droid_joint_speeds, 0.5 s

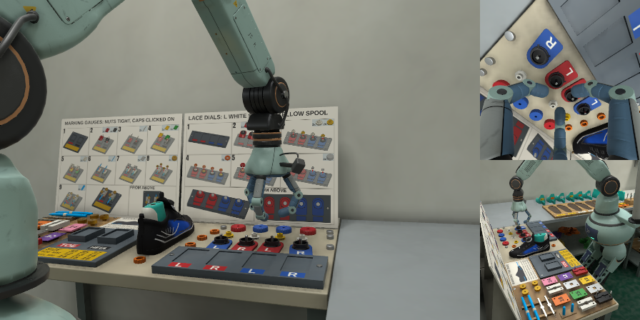R joints 17 35 96 4 42 -133, 486 -154 67, 0 0 -100, -40 92 1, 38, tips 0 -27 133, 23 14 132, -23 13 132. Torso joints 261. Base. Camera -264 -337 265, 95 31 -10, 30 -95 -4

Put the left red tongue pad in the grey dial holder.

[-0.01, 0.15, -0.06, 0.00, -0.09, -0.01, 0.73, 0.000, 0.000, 0.000, 0.000, 0.000, 0.000, 0.000, 0.000, 0.000, 0.000, 0.000, 0.000, 0.000]
